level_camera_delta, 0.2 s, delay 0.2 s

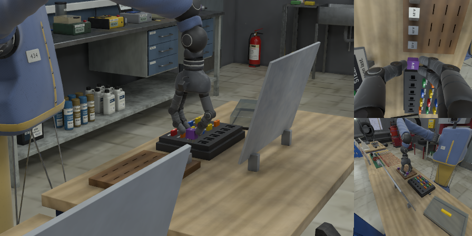R 49 507 1684, -1 100 0, -86 -1 51, 25, tips 0 -25 176, 15 23 178, -15 23 178. Base. Camera 624, 0 27 96, 100 -1 0

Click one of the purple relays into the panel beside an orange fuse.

R556500602501500500485t500506498i500497499m500496499 B500500500
